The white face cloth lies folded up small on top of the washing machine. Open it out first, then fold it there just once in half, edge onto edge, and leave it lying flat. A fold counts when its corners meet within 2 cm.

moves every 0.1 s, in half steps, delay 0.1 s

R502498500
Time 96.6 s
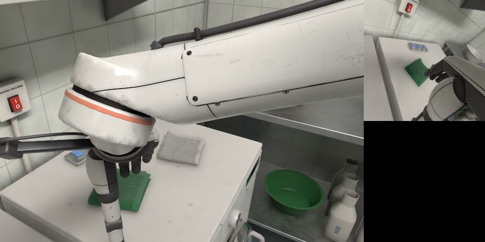C529 R473591347500600500481500598136t521485675i530648677m506649678r482650673l460647646e583503292

R504500510t500506501i500494501m500494500r500494500l500496502
R506504526500502500500t500511501i500489501m500488500r500488500l500492504
R512510552500504500500t500511501i500488501m500488500r500488500
R518514578500506500500t500512500i500489500m500488500r500488500
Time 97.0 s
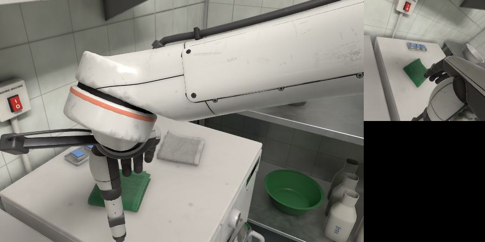C529 R474593353501600500482500598122t522495677i530637678m506638678r482639673l460640649e582503292

R522516598500508502500t500512500i500489500m500488500r500488500l501497502
R525518608502508502500t500512500i500490500m500488500r500488500l501496502
R525520610502508500500t500512500i500489500m500488500r500488500
R525518608502508500500t500512500i500489500m500488500r500488500l500494503
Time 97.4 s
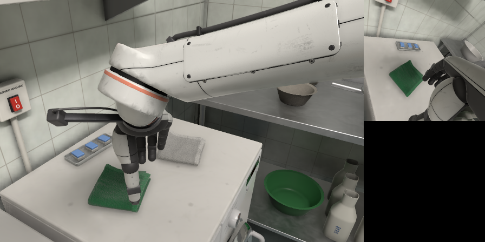C529 R479597375501600498487502599093t521509677i530624678m506624678r482624673l461636651e576504297

R525518610504510502500t500511500i500489500m500488500r500488500l500493503
R525518610504510502500t500510500i500489500m500488500r500488500l500491503
R523518606504508500500t500509500i500488500m500488500r500489500l500489502
R523518610504508500500t500509500i500495500m500495500r500495500l500488501
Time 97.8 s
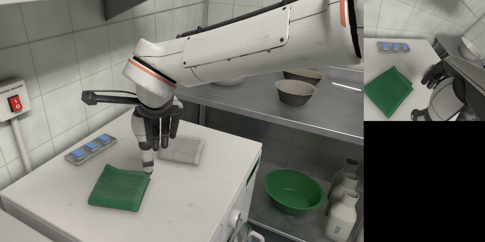C529 R484602399500600498494502600065t521522677i530609678m506608678r482609673l461625655e568506305

R525520610504510500500t500502500i500495500m500496500r500496500l500489500
R525520610504510502500t500506499i500494499m500497499l500488499
R525518608504508502500t500499500i500497500m500498500l500501500
R525518608504508500500t500503500i500497500m500499500l500499500
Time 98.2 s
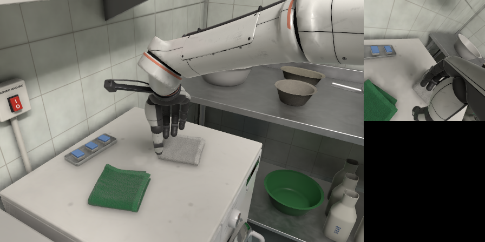C529 R489606424500600498500502600053t521528676i530602678m506603677r482605673l461611655e561511318

R525518608504508500500t501513498i500494499m500497499l500497500
R523518610504508500500t500501500i500501500m500501500
R522516604504508502500
R522516600504508502500m500502501
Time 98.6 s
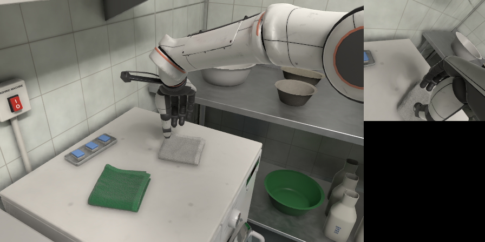C529 R494612450500600498507502600052t521530676i530603678m506604678r482605673l461608655e555520333

R518512582504508500500
R512508556
R506502528
R504498508504502502500
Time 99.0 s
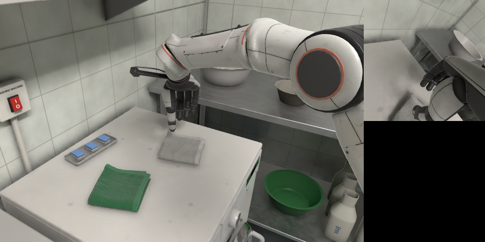C529 R496614461500600499510501600054t521529676i530604678m506604678r482605673l461608655e553527342

hold
R500498498502500500500
hold
hold
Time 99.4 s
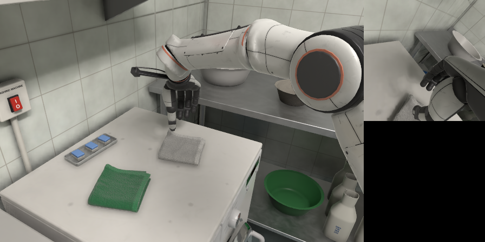C529 R496614461500600500510500600054t521529676i530604678m506604678r482605673l461608655e553527342

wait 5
R504496498
R504494498
hold
hold
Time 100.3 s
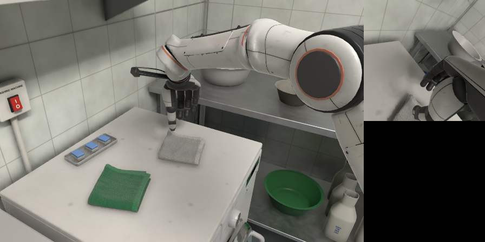C529 R496613461500600500510500600054t521529676i530604678m506604678r482605673l461608655e553526342

R504502498t500501500i500499500m500499500r500499500
R506518494500504500500t500505500i500495500m500495500r500495500l500495500
R510538492500506500500m500495500r500495500
R510552492500506500500t500504500i500494500m500495500r500495500l500495500
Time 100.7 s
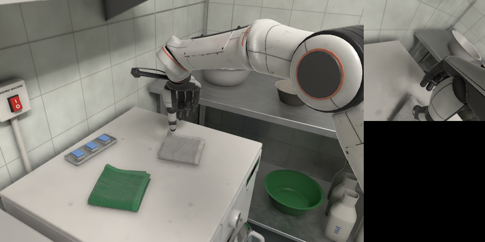C529 R497618460500600500512500599046t521532676i530600678m506600678r482601673l461604655e553527342

R510552494500506500500t500504500i500494500m500495500r500495500l500495500
R506538496i500494500m500495500r500495500l500495500
R504524498t500504500i500494500m500495500r500495500l500495500
R502510496t500504500i500494500m500495500r500495500l500495500
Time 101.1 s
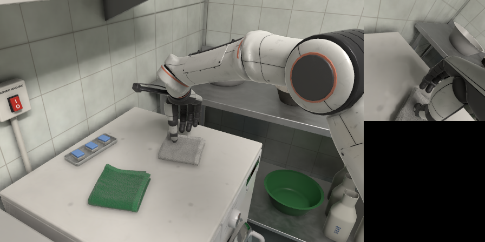C529 R498626459500600500515500599038t522535677i530594678m506595678r482595673l461599655e552528343

R502502494t500504500i500494500m500495500r500495500l500495500
R502500492t500504500i500494500m500495500r500495500l500495500
R502500492t500504500i500494500m500495500r500495500l500495500
R500500492t500504500i500494500m500495500r500495500l500494500
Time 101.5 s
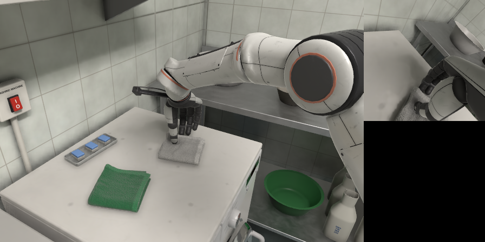C529 R498627458500600500515500599026t522540677i530586678m506589678r482589673l461593655e552528343

R500500492t500504500i500494500m500495500r500495500l500494500
R502500492t500504500i500494500m500495500r500495500l500494500
R502500492t500504500i500493499m500495499r500495500l500494500
R502500492t500504500i500493499m500494499r500495500l501494500
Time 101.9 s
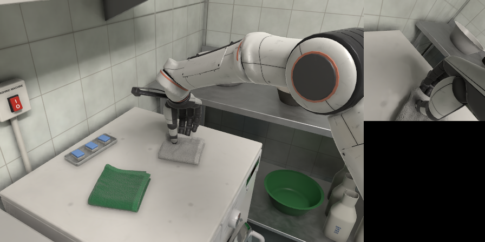C529 R498627457500600500515500599015t522545676i530579679m506583678r482583673l460586655e552527342

R502500492t500504500i500493499m500495500r500495500l501494500
R502500492t500504500m500496500r500495500l500494500
R502500492t500505500i500494499m500495500r500494500l500495500
R502500492t500506500i500494499m500495500r500494500l500494500
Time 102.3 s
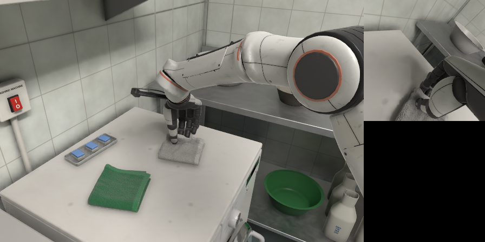C529 R498627456500600500515500599006t521548677i530575679m506577678r482577673l461578655e552526341

Rt500506500i500495499m500495500r500494500
Rt500502500i499498499m500494500
R502502496t501511497i499492497m500496498
Rt502525492i498484494m500493496
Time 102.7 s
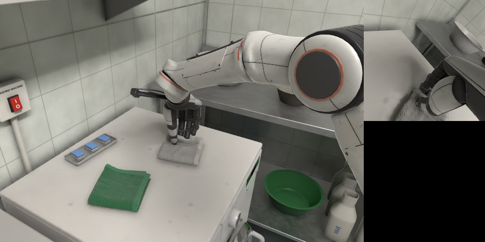C529 R498627455500600500515500599004t521549678i530575679m506573679r482571673l461573655e552526341

Rt504537486i498478492m501491495
Rt504539484i497477491m501490495
hold
Rt505539484m501489495
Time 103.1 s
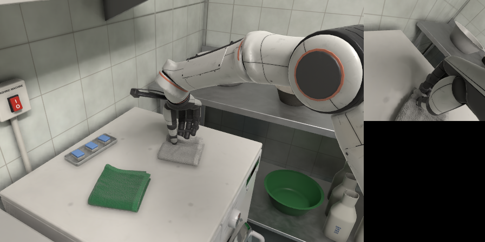C529 R497627455500600500515500599000t518551677i525573679m506573678r482570673l461573655e552526341

Ri504477491
hold
hold
hold
R504488494502500506500
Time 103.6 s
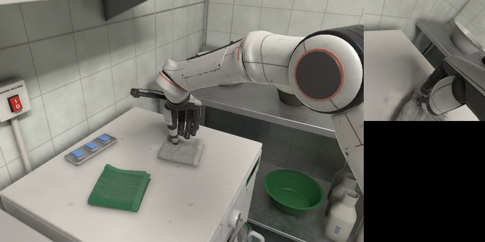C529 R498627455500600500515500599001t519551677i527573679m506573679r482570673l461573655e552526341

R504472490504498510500
R504450486506496516500
R504434482506496522500
R504438484506496520500
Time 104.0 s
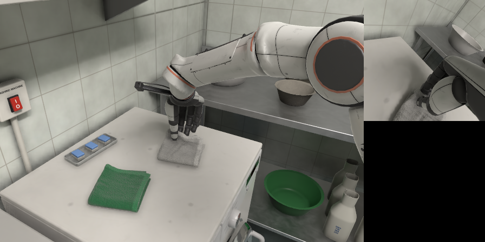C529 R497617453489599504513498599001t519552677i527574679m506573679r482570673l461573655e558519334

R502458488504498512500
R502482494
R502494498500500502500
hold
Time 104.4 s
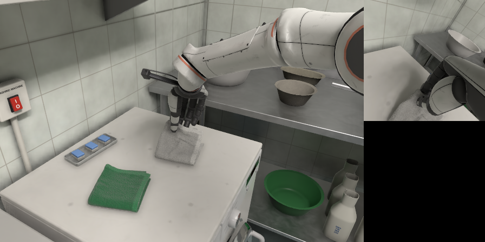C529 R497612451483598506512496599001t519552677i527574679m506573679r482570673l461573655e561516331

hold
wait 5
R502504500500500498500
R502510502502502494500
R502520506504504490500
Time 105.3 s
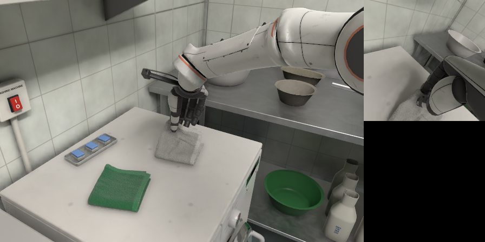C529 R497613452485599506512496599001t519552677i527574679m506573679r482570673l461573655e560517332

R502530510506504486500
R500536512506504482500
R500536512506504482500
R500526508506504486500
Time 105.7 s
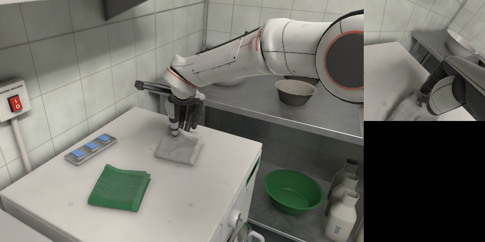C529 R498620455496599510514491599001t519552677i527574679m506574679r482570673l461573655e554522336

R502514504
R502502502502500498500
R504498500m500488494
hold
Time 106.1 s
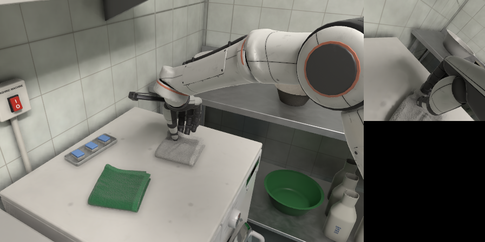C529 R498623456501599512515488598001t519552677i527574679m506574679r482570673l461573655e553523337

hold
R502498498
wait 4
Rt506537485i501478491m501490494r500501500l500501500
Rt505522491i502494498m501501497r499510501l498509501
Rt503494499i503513501m501517500r499525501l498523501
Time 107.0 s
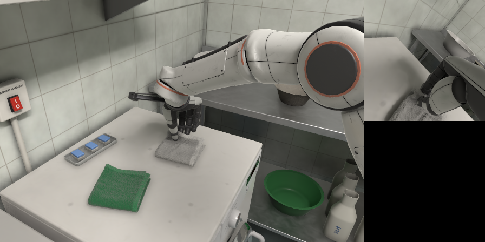C529 R498623456501599512515488598000t519552677i527575679m505573679r482571673l461573655e553523337

Rt502476500i502525500m501523500r500530500l500529500
Rt501472501i501527498m500528500r501520499l502523499
Rm500516499r501511499l501514499
Rt500494500r500506499l501506499
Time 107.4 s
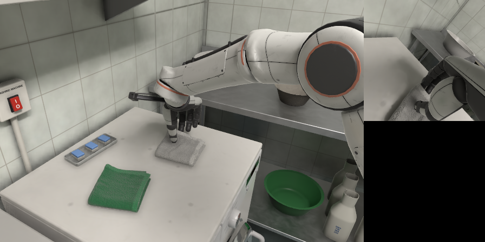C529 R498623456501599512515488598049t521531677i530600679m506601678r482600673l461604656e553523337

Ri500502500m500501500
Rr500502500
Rt500501500i500499500
hold
R502498500
R504498502
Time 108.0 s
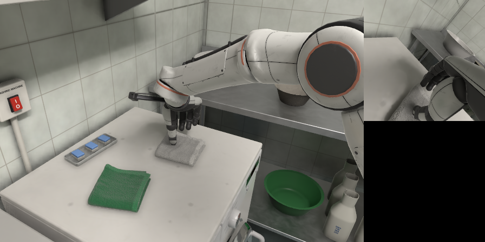C529 R498623456501599512515488598055t521528677i530604678m506604678r482605673l461608655e553523337

R504498506
R504498508
R504498508
R506496508
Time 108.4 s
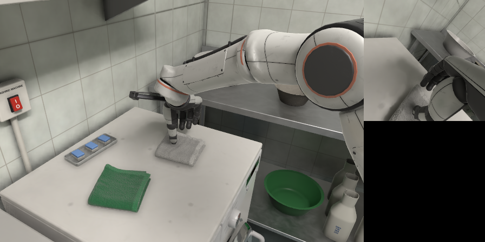C529 R498623458501599512515488598054t521529677i530604678m506604678r482605673l461608655e553524338

R504492506
R502488504
R502482502
R502478498
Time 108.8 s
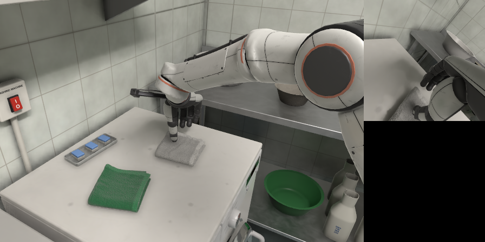C529 R498621459501599512515488598054t521529677i530604678m506604678r482605673l461608655e553524338

R502476498
R500478498
R500484498
R500490498
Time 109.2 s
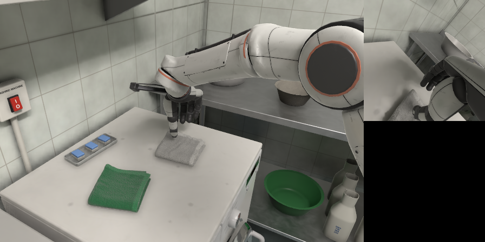C529 R498617459501599512515488598054t521529677i530604678m506604678r482605673l461608655e554523337

R502494498
hold
hold
R502500500500502500500t500501500m500499500r500499500l500499500
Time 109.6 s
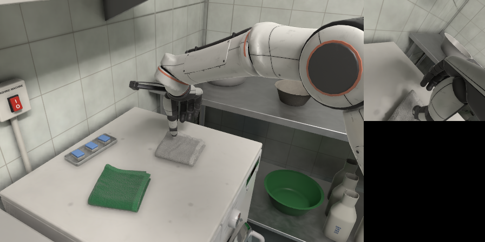C529 R498617459501599512515488598054t521529677i530604678m506604678r482605673l461608655e554523337

R502512502500506500500t500506500i500495500m500495500r500495500l500495500
R502526504500510500500r500495500
R502534504500510500500t500505500i500495500m500495500r500495500l500495500
R502534504500510500500t500505500i500495500m500495500r500495500l500495500
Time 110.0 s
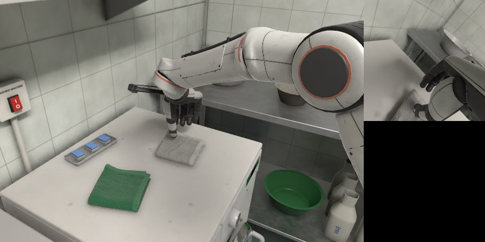C529 R498622460502599512521488597044t522534677i530599678m506599678r482600673l461603655e551525339

R502524502t500504500i500495500m500495500r500495500l500495500
R502516500t500505500i500495500m500495500r500495500l500495500
R502506496t500505500i500495500m500495500r500495500l500495500
R502502494t500505500i500495500m500495500r500495500l500495500
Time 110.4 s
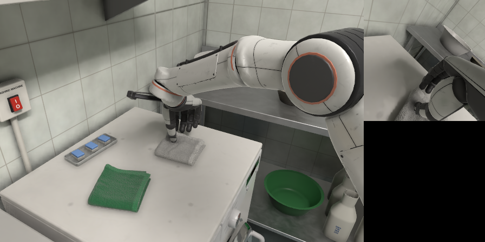C529 R498626460502599511523488597033t522539677i530593678m506593678r482594673l461596655e550527341

R502500494t500505500i500495500m500495500r500495500l500495500
R500500494t500505500i500495500m500495500r500495500l500495500
R500500492t500505500i500495500m500495500r500495500l500495500
R502500492t500505500i500495500m500495500r500495500l500495500
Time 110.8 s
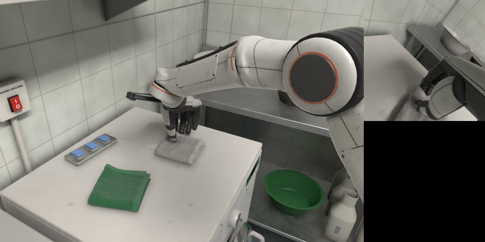C529 R498626459502599511523488597020t521545677i530587678m506587678r482587673l461590655e550527340

R502500492t500505500i500495500m500495500r500495500l500495500
R500500494t500505500i500495500m500495500r500495500l500495500
R500498494t499505500i500494500m500495500r500495500l500495500
R500498492t500506500i500494500m500494500r500495500l500495500
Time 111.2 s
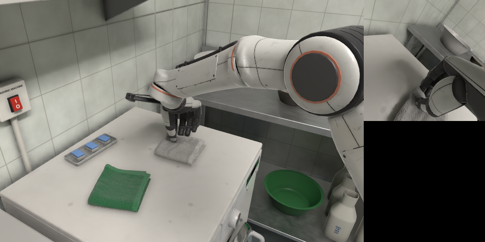C529 R498626457502599511523488597009t522550677i530581678m506581678r482581673l461584655e550526339

R500498492t500506500i500494500m500494500r500494500l500495500
R500500492t500506500i500494500m500494500r500494500l500495500
Rt500507499i500493499m500493499r500494500l501495500
R502500496t499508499i500493499m500492499r500494500l501495500
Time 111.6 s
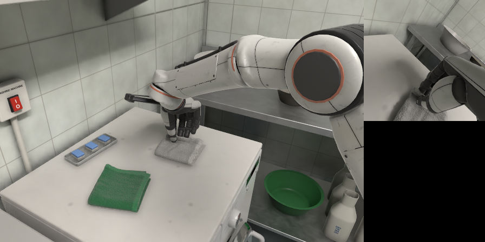C529 R497626456502599512523488597000t522554678i530576679m506576680r482574673l461577655e550526339

R502500496t500511497i499492498m500495498l500496500
Rt501525492i498485495m501492496l500497500
Rt503538484i498477491m501488493
Rt504541482i498476490
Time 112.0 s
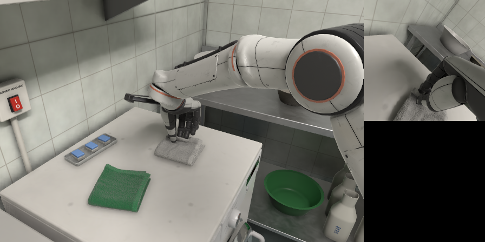C529 R497626456502599512523488597000t522555678i531575679m506573679r482570673l461573655e550525339

Rm501488494
hold
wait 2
R502494498500500502500
R502484494500500506500
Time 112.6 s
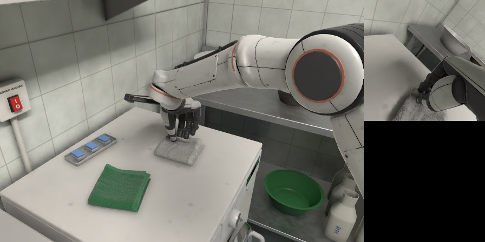C529 R497626456502599512523488597000t522557678i532575680m506573679r482570673l461573655e550525338

R504466492498498512500
R504450490496496516500
R504444488494494518500
R502450488494494518500
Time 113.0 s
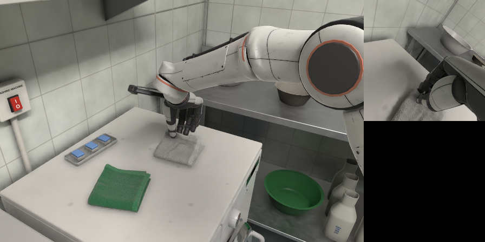C529 R497618454493599510522492597000t522557678i532575680m506573679r482570673l461573655e556520334

R502460492496496514500
R502474494498498508500
R504490496
R502494498500500502500
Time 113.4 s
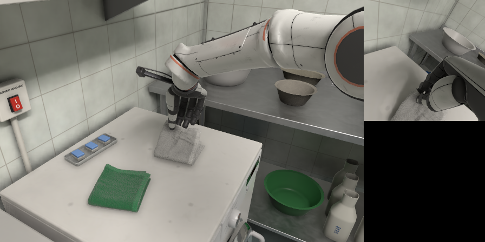C529 R496611453484599507520496598000t522557678i532575680m506573678r482570673l461573655e559518332

hold
hold
hold
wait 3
R504490500500498504500
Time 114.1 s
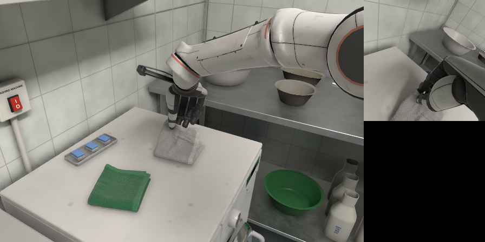C529 R496611453484598507520496598000t522557678i532575680m506573678r482570673l461573655e559517332

R504482500502496510500
R506468500504492516500
R506458500506488522500
R508450504506486528500
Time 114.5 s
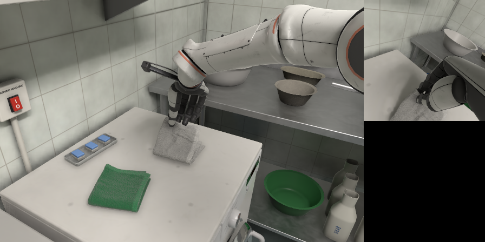C529 R496606453475596508516496599000t522557678i532575680m506573678r482570673l461573655e564514329

R506448506506486528500
R506448512506486522500
R508450516506484518500
R508448526506480512500
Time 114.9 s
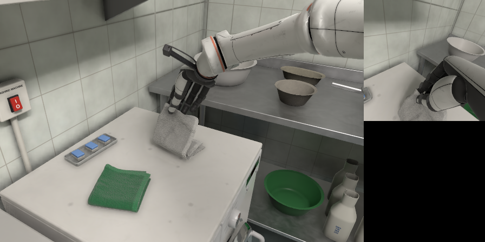C529 R496596455458590508506494600000t522557678i532575680m506572678r482570673l461573655e569512327

R508442538506476506500
R504442542506472504500
R504446542506468502500
R506450540506468502500
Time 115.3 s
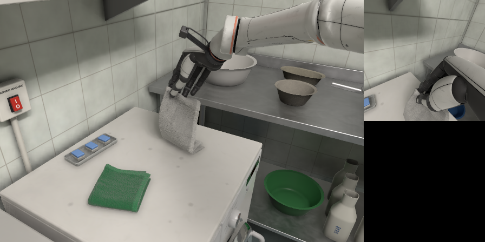C529 R496584463453588503486489599000t523557678i532575680m506572678r482570673l461573655e570516335

R504464532506468502500
R502474528506468500500
R502480528506468500500
R504482526504468500500
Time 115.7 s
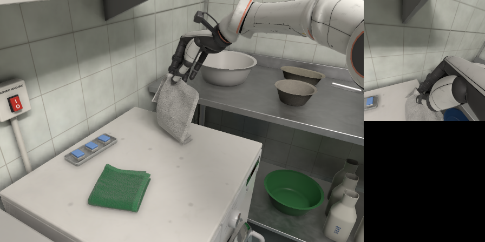C529 R497577470454589495463486592000t523557678i532575680m506572678r482570673l461573655e571524347

R504484524504470500500
R502484518504476502500
R502488512504482502500
R504492506502490502500
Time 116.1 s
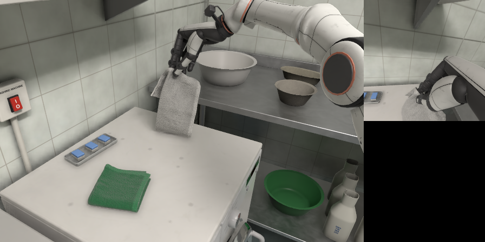C529 R497574475456589489444483581000t523557678i532575680m506572678r482570673l461573655e570535358

R502498502500496500500
R502498498
R500498498500500502500
R502498498
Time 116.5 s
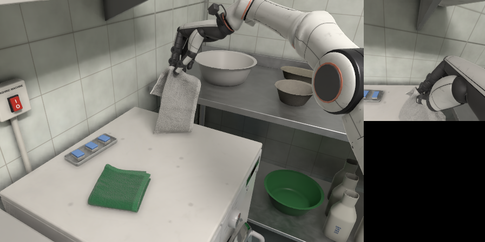C529 R497573475457589488442483579000t523557678i532575680m506572678r482570673l461573655e570537360

hold
hold
hold
hold
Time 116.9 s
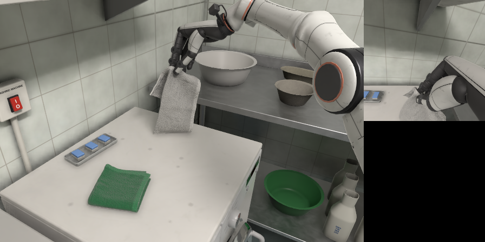C529 R497573476456589488442482579000t523557678i532575680m506572678r482570673l461573655e570537360

hold
hold
hold
hold
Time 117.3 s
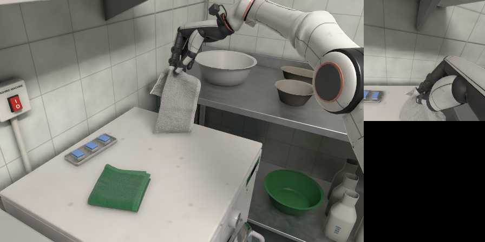C529 R497573476456589488442482579000t523557678i532575680m506572678r482570673l461573655e570537360

hold
hold
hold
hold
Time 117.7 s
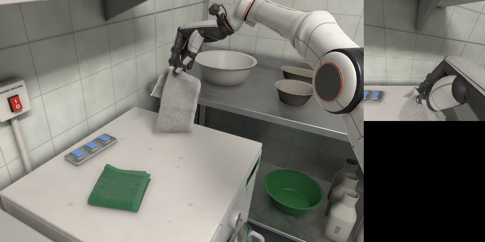C529 R497573476456589488442482579000t523557678i532575680m506572678r482570673l461573655e570537360

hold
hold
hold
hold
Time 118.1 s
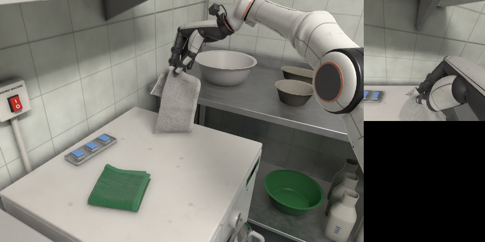C529 R497573476456589488442482579000t523557678i532575680m506572678r482570673l461573655e570537360

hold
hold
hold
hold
R512500490502496500500
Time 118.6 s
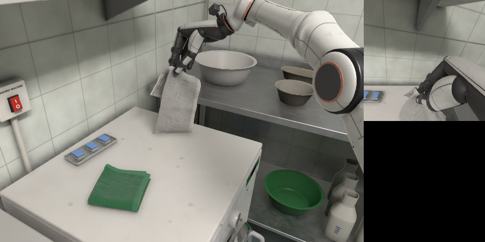C529 R497573476456589488442482579000t523557678i532575680m506572678r482570673l461573655e570537360

R526502480504494498500
R546504468504488498500
R564508454506482498500
R572518450508482498500
